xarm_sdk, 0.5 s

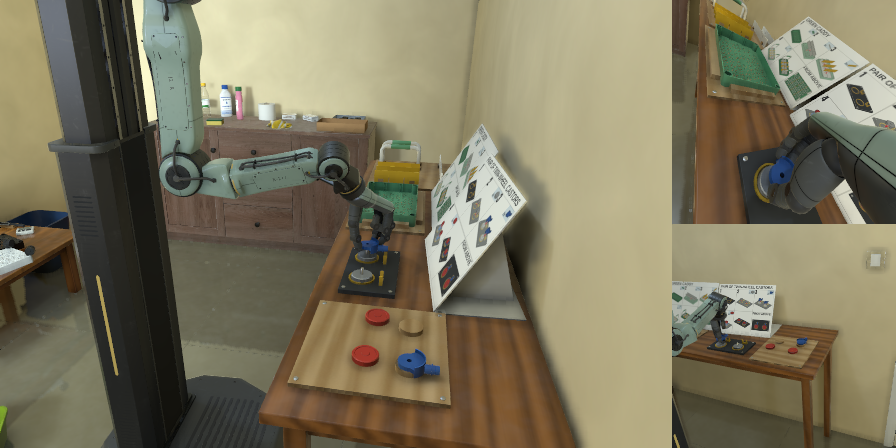R 481 100 860, 0 0 -100, 76 65 0, 40, tips 19 25 149, 31 83 150, 8 86 150, -14 52 67. Base. Camera 515 -1022 1363, -10 92 -38, 99 11 1
arm.set_servo_cartesian([481.0, 100.1, 859.9, -180.0, 0.1, 130.2])
arm.set_gripper_position(295)
arm.move_thumb(19.4, 25.4, 148.6)
arm.move_index(30.7, 83.2, 149.9)
arm.move_middle(7.5, 85.6, 150.0)
arm.move_ring(-13.8, 51.9, 67.1)
base.move(0.0, 0.0, 0.0)

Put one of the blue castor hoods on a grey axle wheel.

arm.set_servo_cartesian([481.9, 99.7, 845.2, -180.0, 0.0, 125.8])
arm.set_gripper_position(185)
arm.move_thumb(20.8, 39.7, 145.9)
arm.move_index(29.9, 75.8, 147.8)
arm.move_middle(7.4, 77.1, 147.7)
arm.move_ring(-13.8, 52.0, 67.1)
